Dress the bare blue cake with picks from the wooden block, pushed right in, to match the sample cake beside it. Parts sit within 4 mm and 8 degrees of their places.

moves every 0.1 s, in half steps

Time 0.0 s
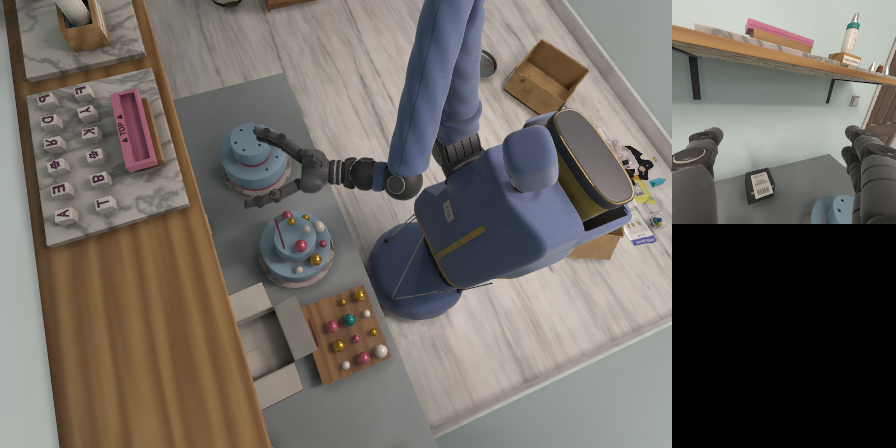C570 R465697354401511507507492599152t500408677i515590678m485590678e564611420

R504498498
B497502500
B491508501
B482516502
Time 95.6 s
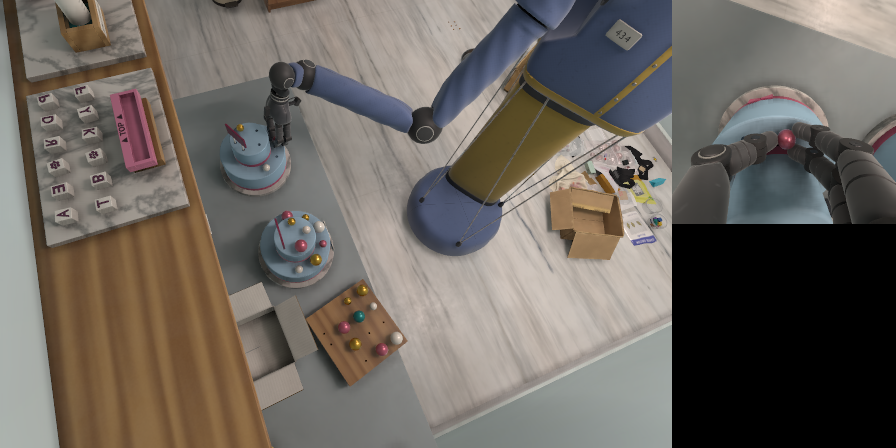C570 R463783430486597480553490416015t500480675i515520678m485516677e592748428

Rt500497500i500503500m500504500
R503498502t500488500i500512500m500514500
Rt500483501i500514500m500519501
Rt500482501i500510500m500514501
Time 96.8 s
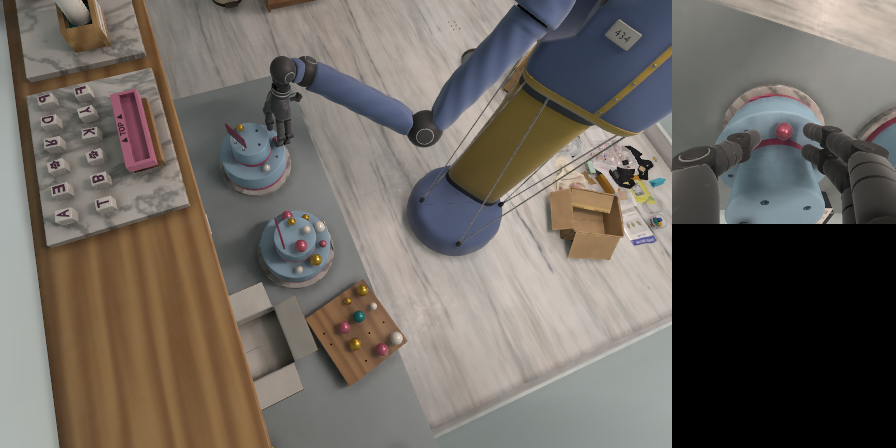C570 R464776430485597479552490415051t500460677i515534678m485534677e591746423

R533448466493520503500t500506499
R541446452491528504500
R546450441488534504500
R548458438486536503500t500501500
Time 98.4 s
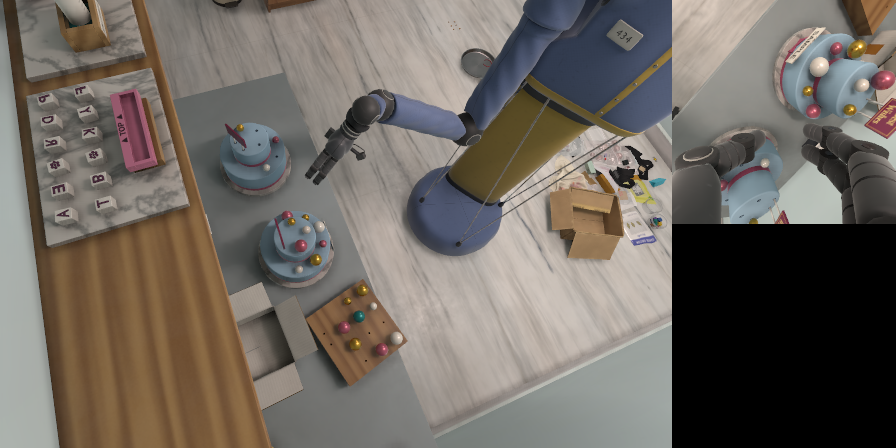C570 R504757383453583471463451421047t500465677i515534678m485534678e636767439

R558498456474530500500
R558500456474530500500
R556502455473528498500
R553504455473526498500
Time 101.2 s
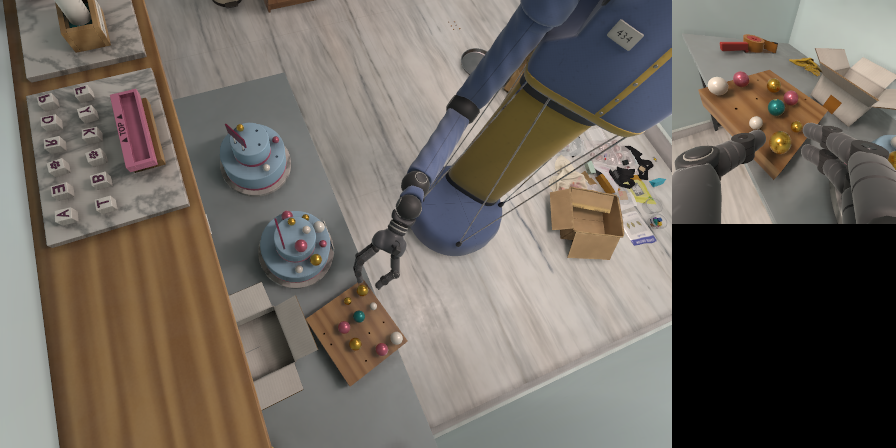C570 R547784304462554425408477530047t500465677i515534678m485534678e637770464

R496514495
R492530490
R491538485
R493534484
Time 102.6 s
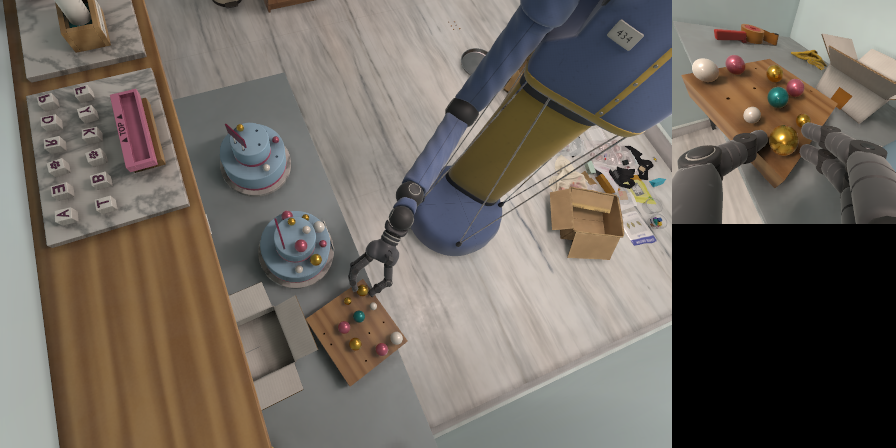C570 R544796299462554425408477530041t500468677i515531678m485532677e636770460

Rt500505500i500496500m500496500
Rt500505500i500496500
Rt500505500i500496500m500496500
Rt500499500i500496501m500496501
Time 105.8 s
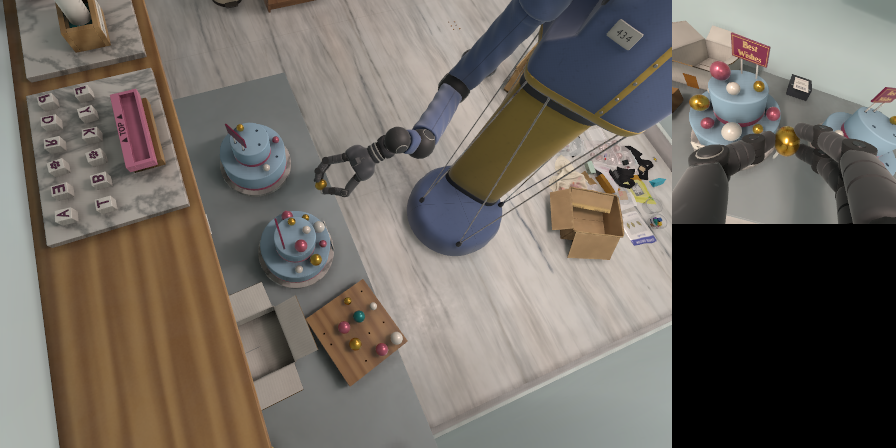C570 R506758377421554471454478586023t500479675i515522677m485526677e630769486

R441486593502538501500e459494463
R434496588503536499500e460494459
R427504584503536499500e459494456
R422512577504536500500e456490457
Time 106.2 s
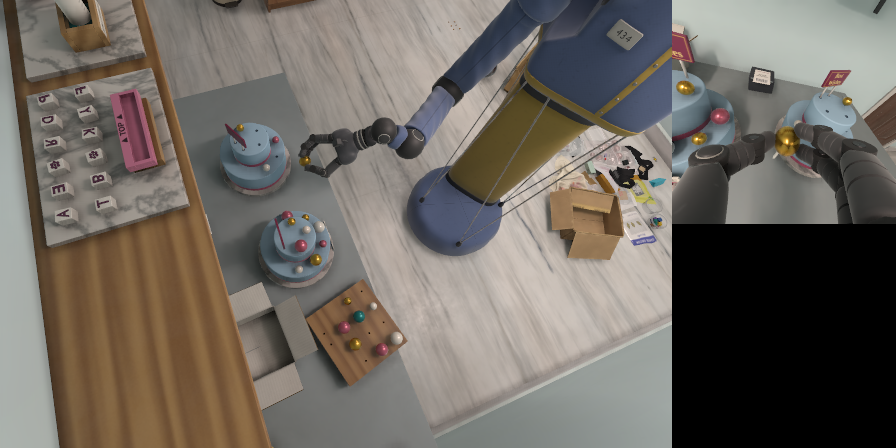C570 R494757394417554489473479594022t500479675i515522677m485526677e623768480

R418520572504534500500e454488460
R422522562502530501500e455488466
R429522550502524501500e459490470
R443518540502518501500e465490481
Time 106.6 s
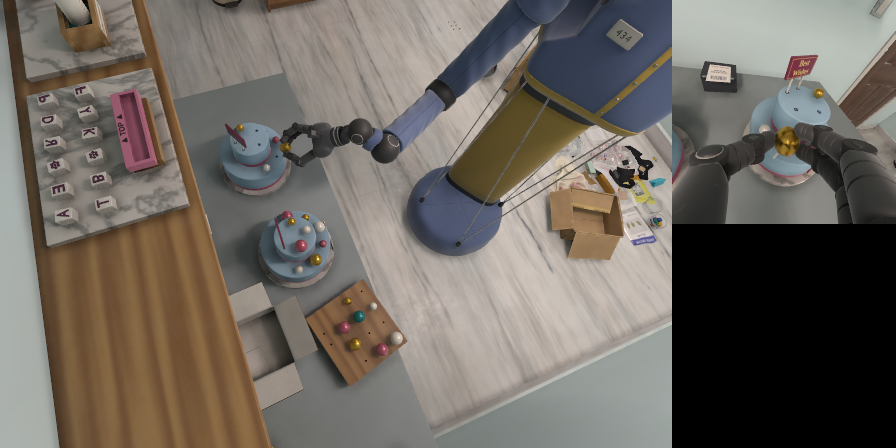C570 R477762408416554508495478597022t500479675i515522677m485526677e615766474

R457514528
R475508518
R490502508
hold
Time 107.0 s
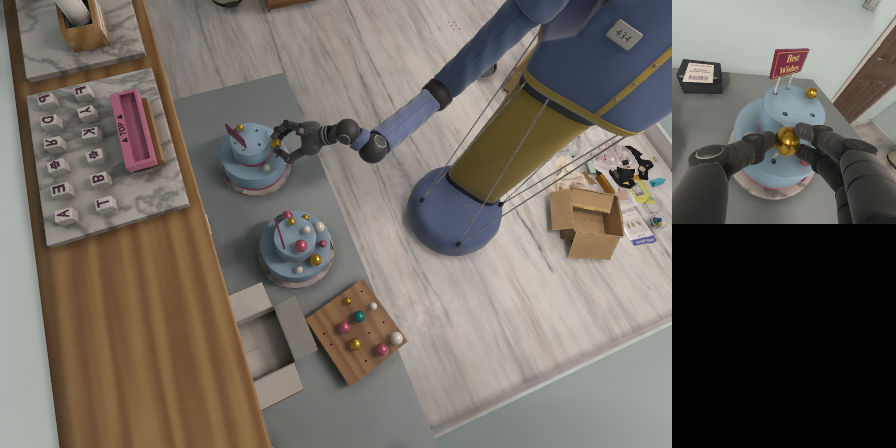C570 R469765413417554513500477597022t500479675i515522677m485526677e612765474

hold
R502504501507500500500
R499514502512500500500
R497518501515500502500
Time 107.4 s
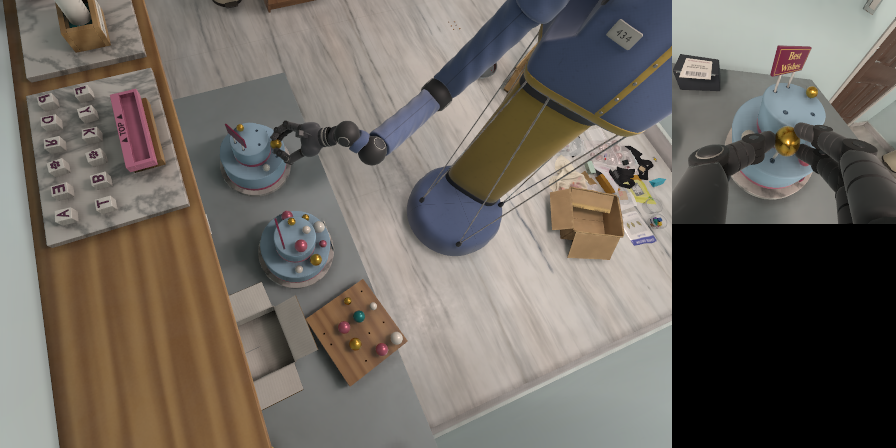C570 R468767413417554515500473596022t500479675i515522677m485526677e611764473

R498516499515500502500
R500516500
R503514499
R504514500e497500505
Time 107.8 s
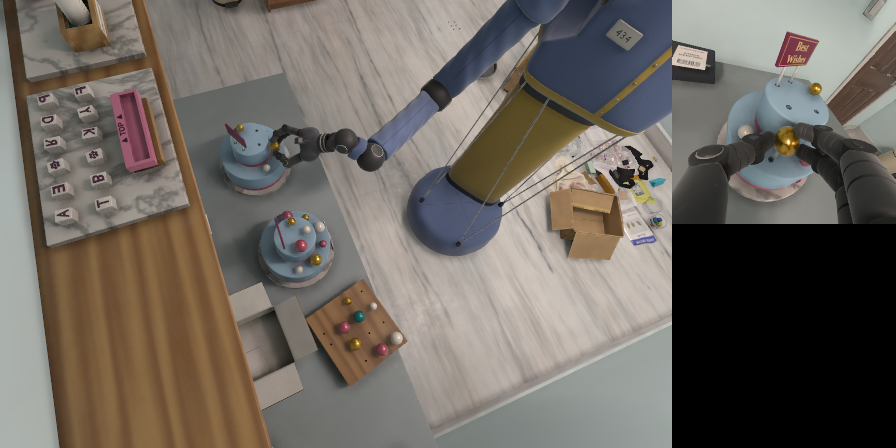C570 R467770413417552519501466594022t500479675i515522677m485526677e611764473

R502512501
R502512501
R503512499
R504524500
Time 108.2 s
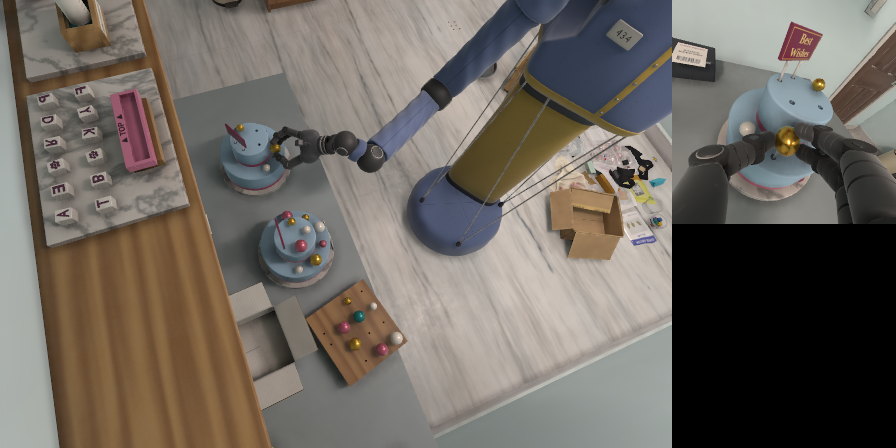C570 R467773413416552519501467594022t500479675i515522677m485526677e611765474

R502534501t500528487
R502544501
R501546503e508502510
R502542504e506502509
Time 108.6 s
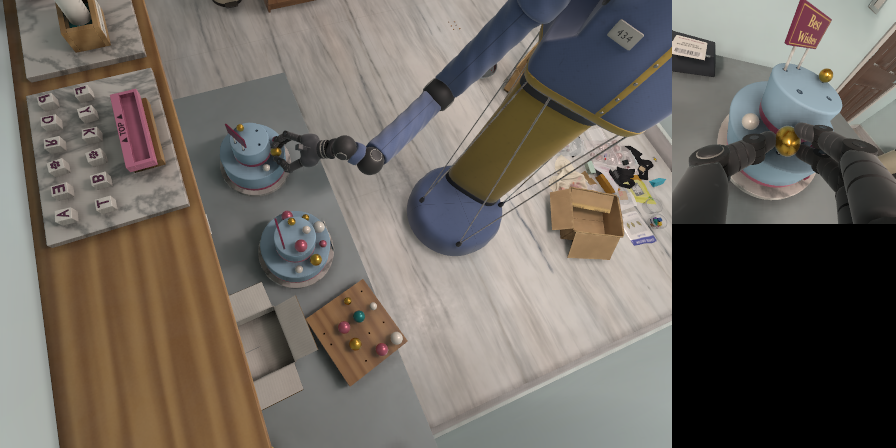C570 R467780413416551519501466594022t500479675i515522677m485526677e613765474

R502536504e507502507
R503524502e505502503
Re501500503
R503502502t500529486m500475491
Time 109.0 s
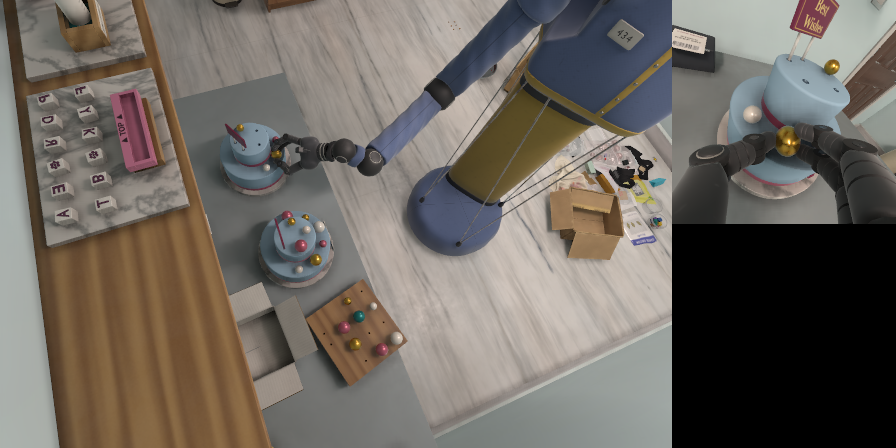C570 R467783413416551519501466594022t500480675i515522677m485526677e614765475

R503496502
R503494502
hold
hold
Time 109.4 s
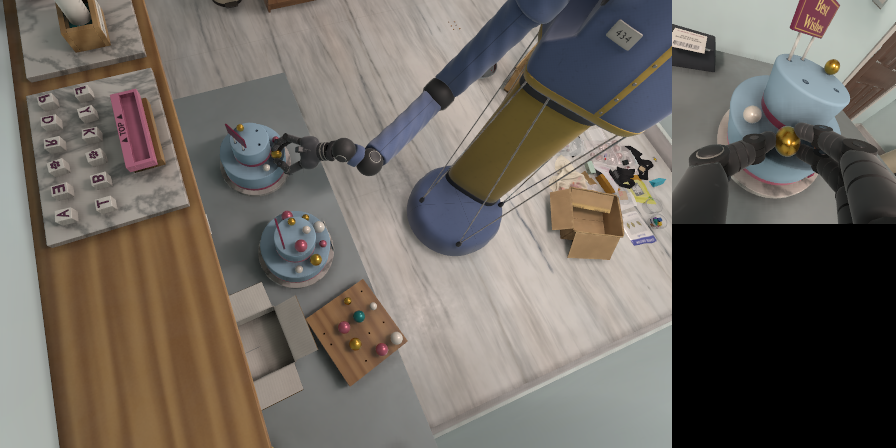C570 R467783413417552519501466594022t500479675i515522677m485526677e614765475

Rt500515494i500489496m500487496
R503496502t500501500i500499500m500499500
Rt500499500i500501500m500501500
Rt500498500i500502500m500502500
Rt500498500i500503500m500503500
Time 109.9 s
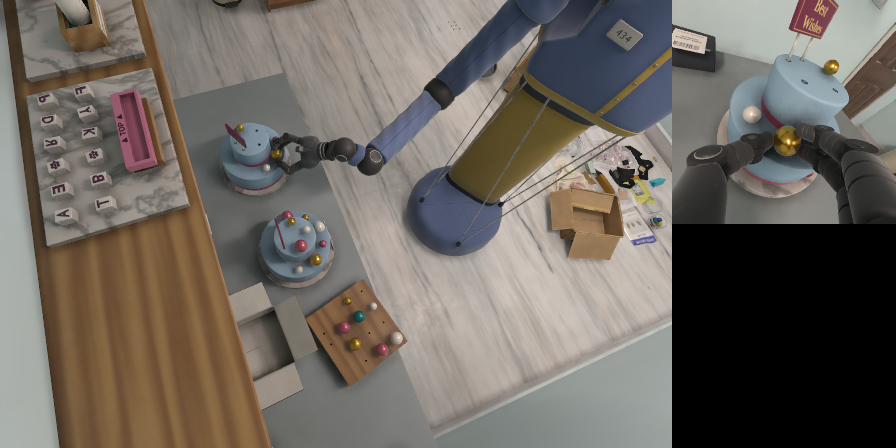C570 R468783413416552519501467594028t500476676i515524677m485528678e614765475

Rt500491500i500508500m500507500
Rt500489501i500509501m500508500
Rt500487501i500508501m500506500
Rt500487502i500503501m500499500
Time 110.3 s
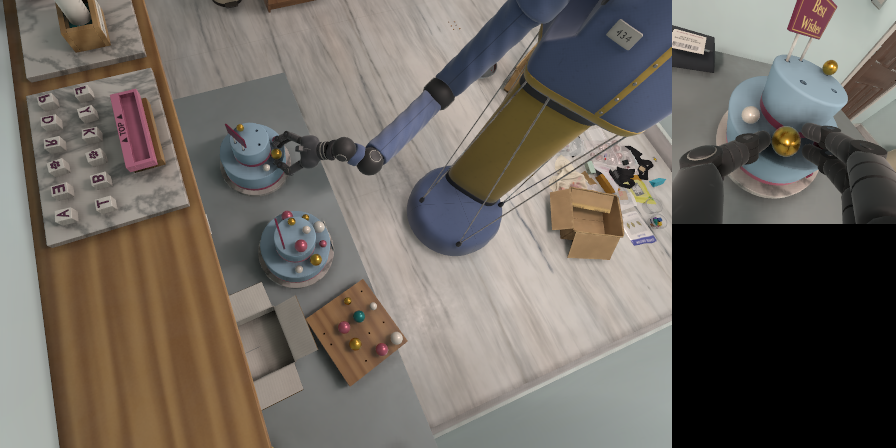C570 R467782413416552519501467594040t500471675i515532678m485535678e614765475

Rt500488502m500498500
Rt500488502
Rt500488502m500499500
R508494498t500488502
R518476494
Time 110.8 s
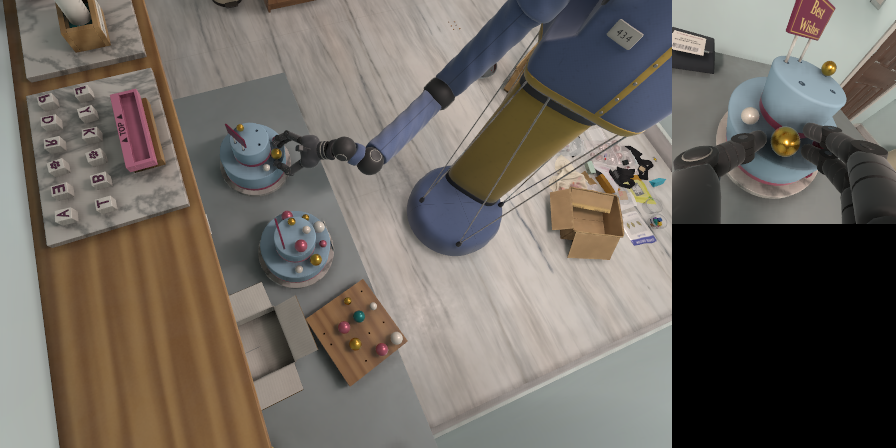C570 R468782413416551519501467594048t500464676i515534678m485534678e614765475

R533454492t500491502
R550430488t500501501e520506463
R563428489t500507500e556514429
R573438491t500508499e585518407
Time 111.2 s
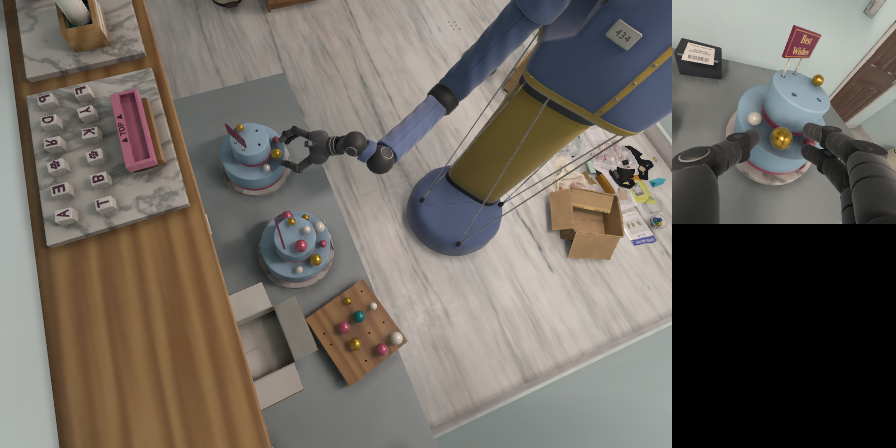C570 R475772412416552518500467594054t500457678i515534678m485534678e620767468

R577452493t500506499e597514403
R574456494e601508400
R557466495e578502419
R530482497e539498456
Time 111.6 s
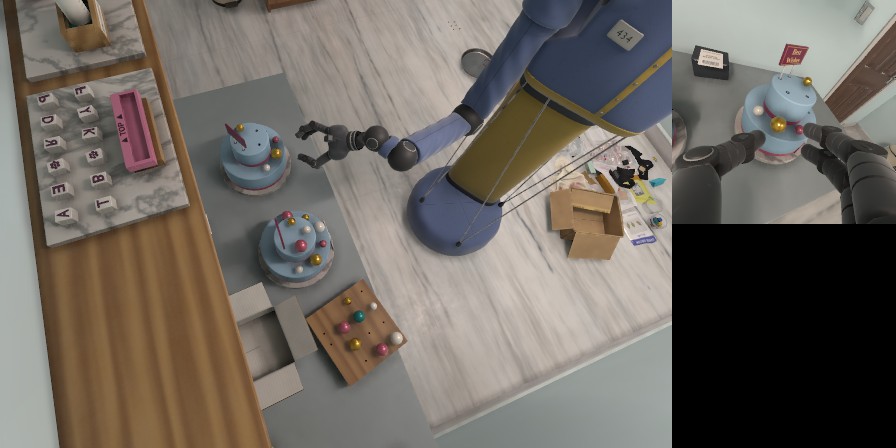C570 R491762410417552518500467594047t500464677i515534678m485534678e641770450

R509496501502502501500
hold
R502498501
hold
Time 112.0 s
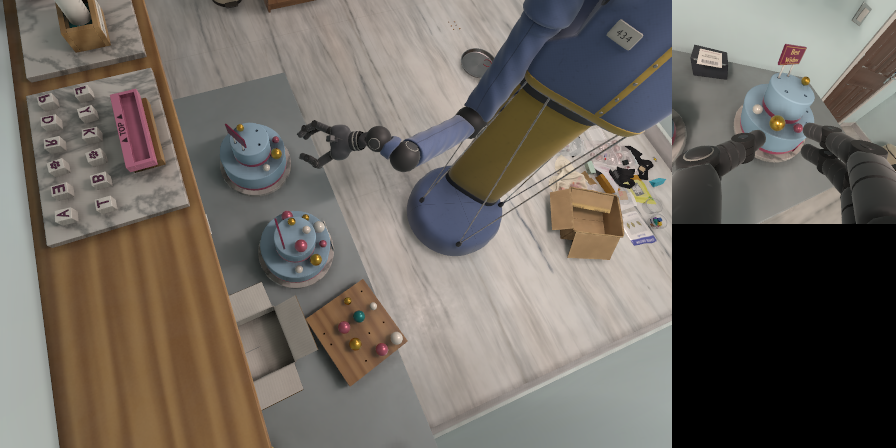C570 R491762411417552519501466594047t500465677i515534678m485534678e642769449

hold
R506494499
hold
R503496499
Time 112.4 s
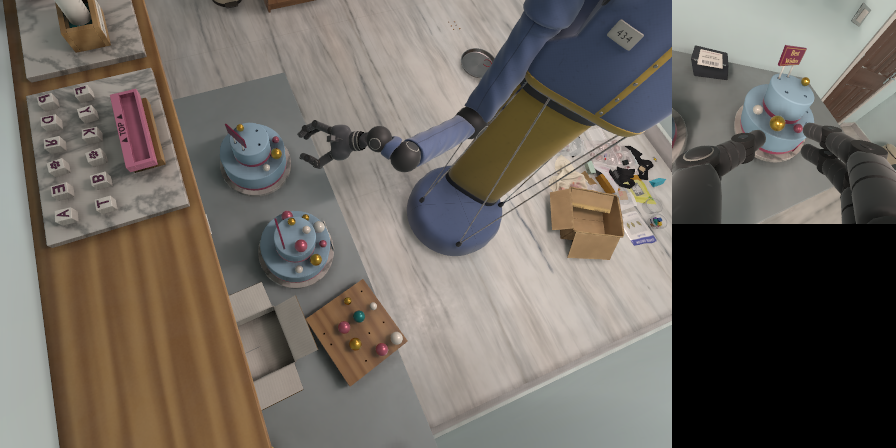C570 R492761410417552519501466594047t500465677i515534678m485534678e642769448

hold
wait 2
R502494492499500502500
R497486475498496503500
R489476449496492507500e477498500
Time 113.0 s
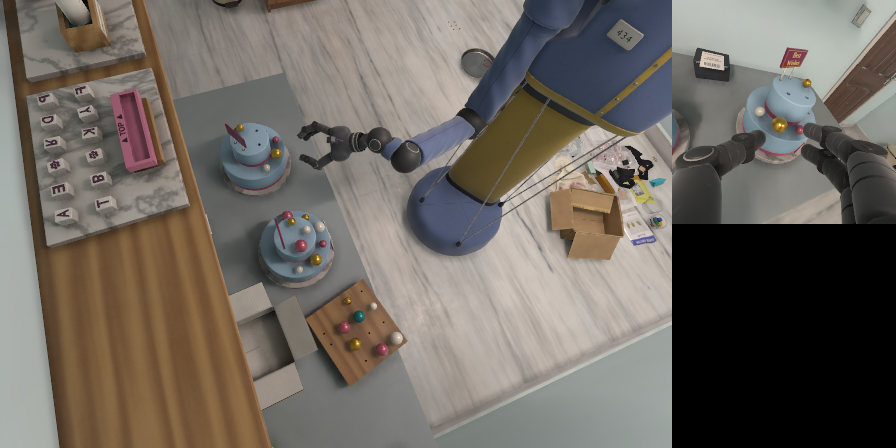C570 R491760408416551518500467594047t500465677i515534678m485534678e642769448

R482464423492488509500e464496501
R477452397490482513500e456494499
R479442370489478514500e450490497
R485436345486474515500e443488498
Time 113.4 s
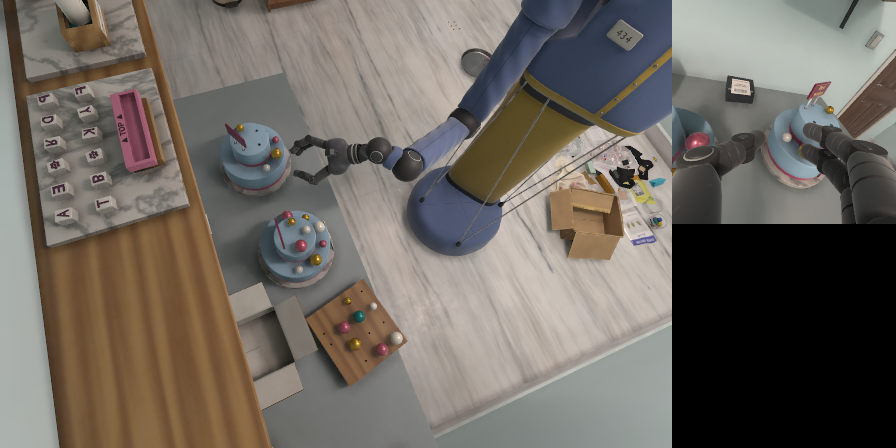C570 R487753390412546507493472596047t500465677i515534678m485534678e634768446

R493430324485468517500e434486500
R506432311483464516500e430486504
R522432300484460514500e422482504
R538440296485458512500e419478506
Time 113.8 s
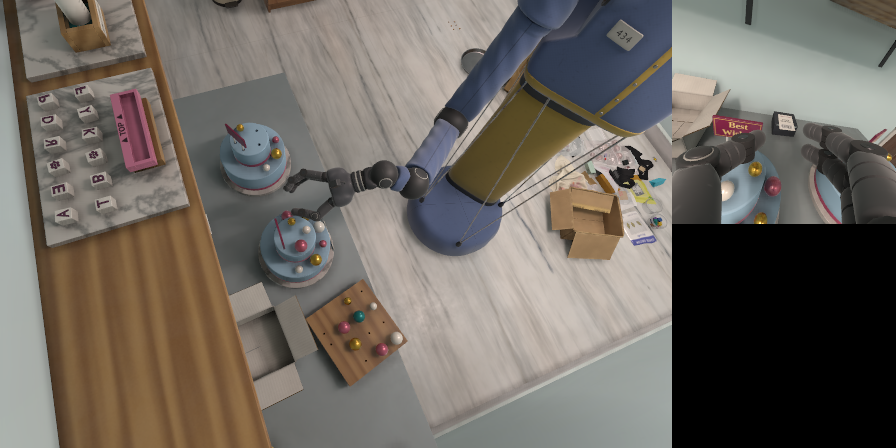C570 R487738347408535480472481594047t500465677i515534678m485534678e620764444

R556452295488456509500e416474507
R570470301490456505500e412470509
R584490314493456503500e411466511
R593510334497456501500e413464515
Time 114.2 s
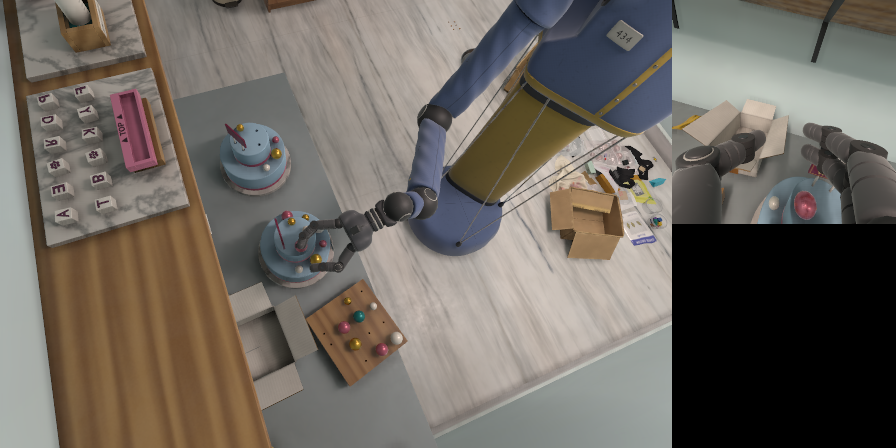C570 R498731309415529456451485586046t500465677i515534678m485534678e603758442

R597530353502458497500e415462516
R593552379506462494500e418460515
R587570403510466492500e422460516
R579584429515470491500e428460517
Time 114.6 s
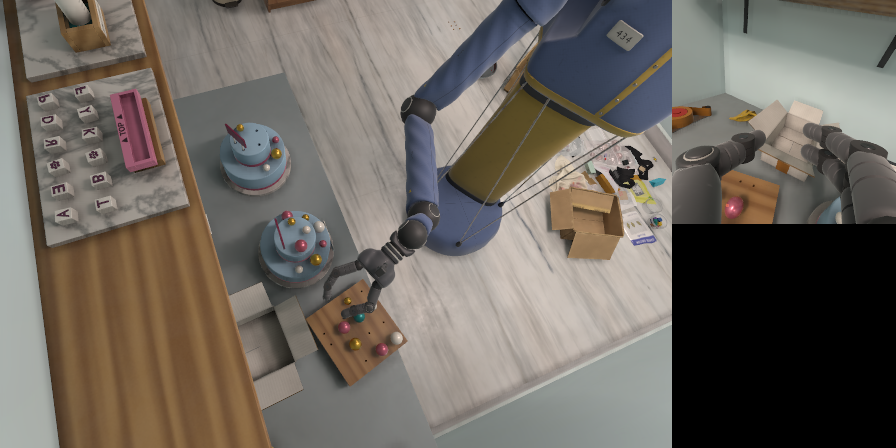C570 R520742278431533436429483568046t500465677i515534678m485534678e586749443

R566590454517474492500e434460516
R553594474517480492500e440462517
R543594491518484490500e448466515
R531588503517488492500e455468512
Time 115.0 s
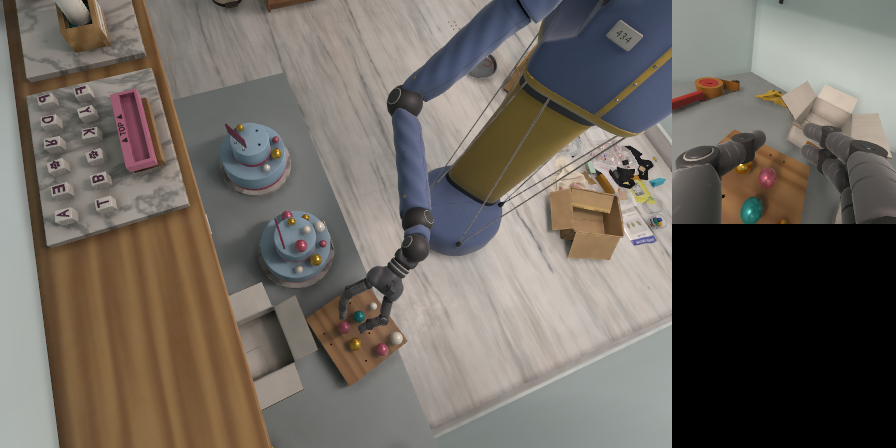C570 R531759271441542432420480557046t500465677i515534678m485534678e573741445

R520578513516490493500e462472512
R511564516515494495500e470478510
R508550517513496494500e479484508
R505534515e485488505
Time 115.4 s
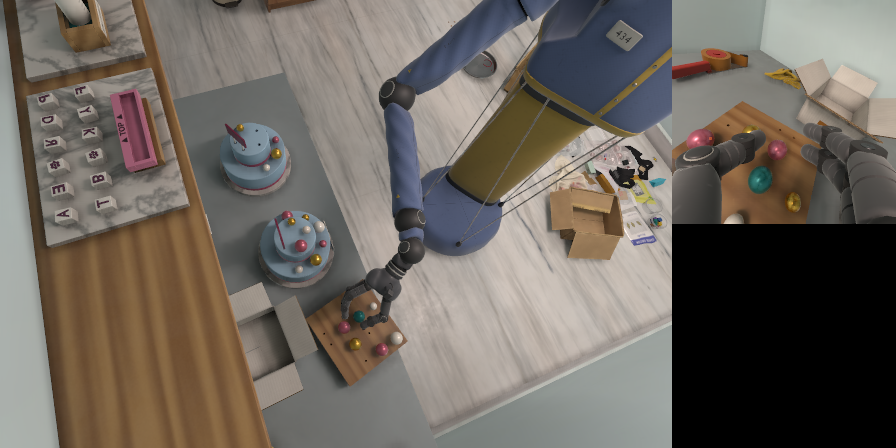C570 R534777274446552434417477550046t500465677i515534678m485534678e566736447

R504518509504498498500e492492502
hold
hold
hold
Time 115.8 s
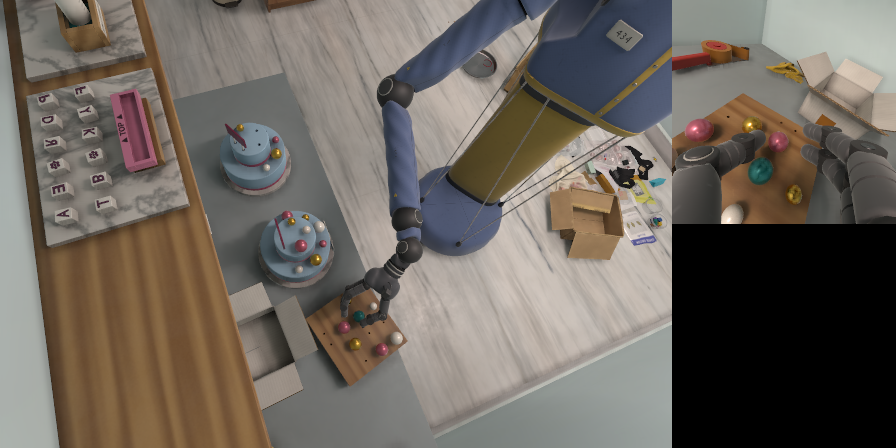C570 R534780275447554435416477549046t500465677i515534678m485534678e565735448

hold
hold
R502498501
hold
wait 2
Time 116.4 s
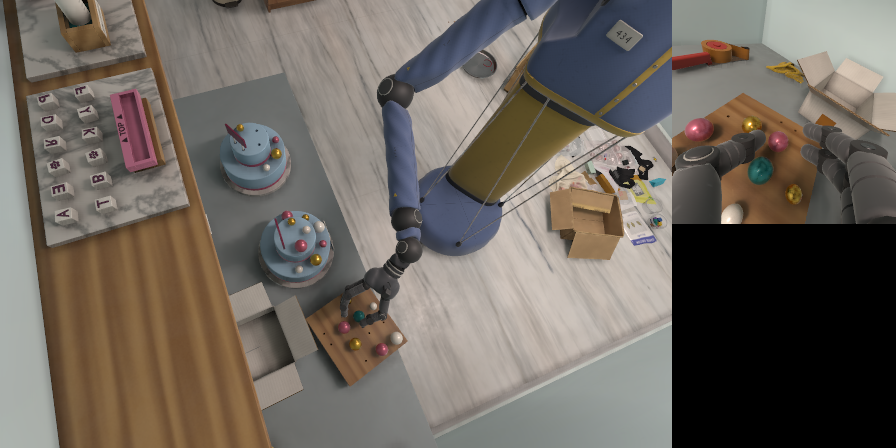C570 R534780275447554435416477549046t500465677i515534678m485534678e565735448

R491530488
R482560475
R483564473e518506464
R486544480502500501500
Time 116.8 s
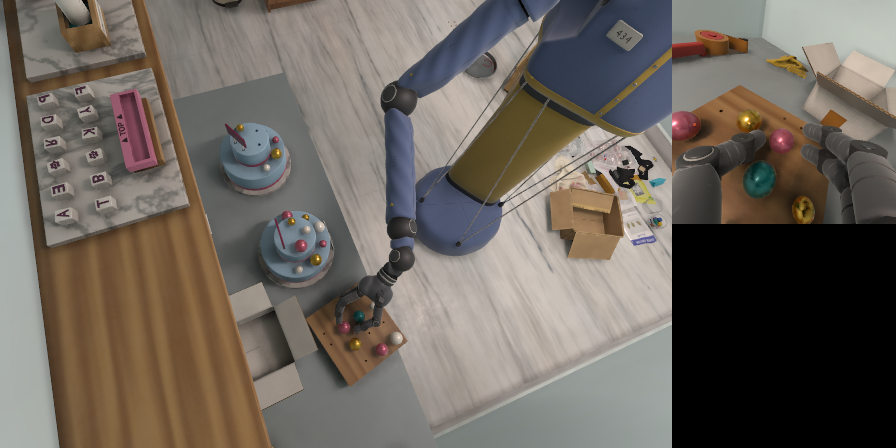C570 R531790271447554435416477549046t500465677i515534678m485534678e568736443

R491530488
R495520492
R496512495
R498506496
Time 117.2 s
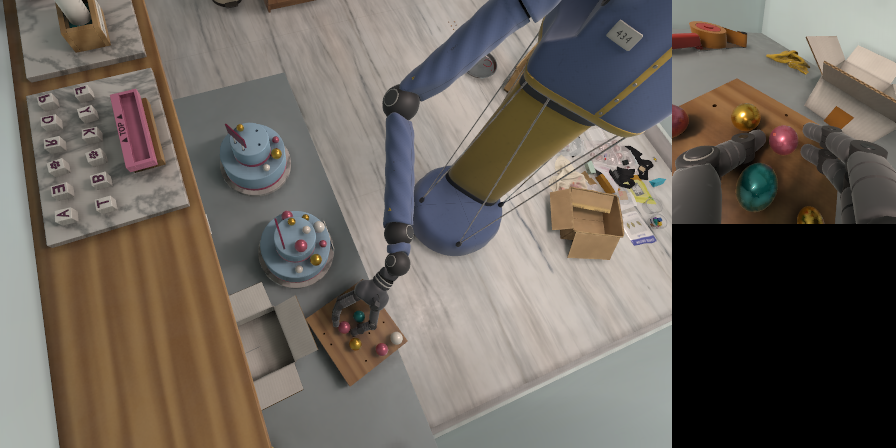C570 R529796268447555435416477549046t500465677i515534678m485534678e569737440

hold
R503498499
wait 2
Rt500505500i500495500m500496500
Ri500494500m500495500
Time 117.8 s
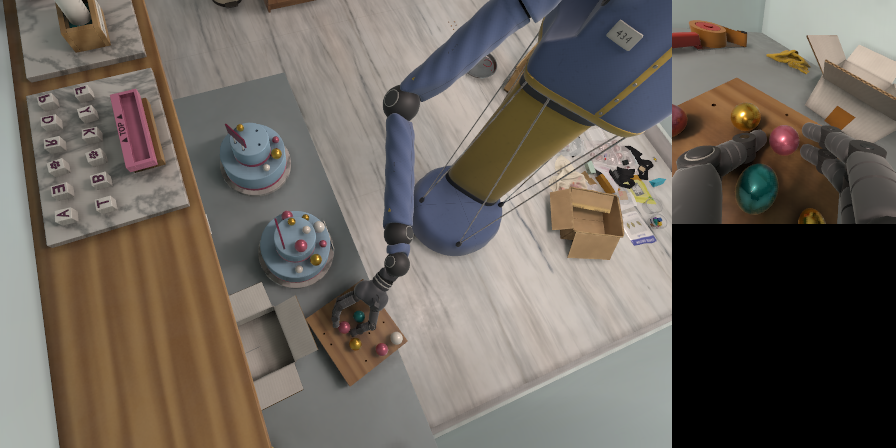C570 R529796268447555435416477549042t500467677i515531678m485532678e570737439

Rt500505500i500494500m500495500
Rt500505500i500494500m500495500
Rt500505500i500494500m500495500
Rt500501500i500494500m500495500
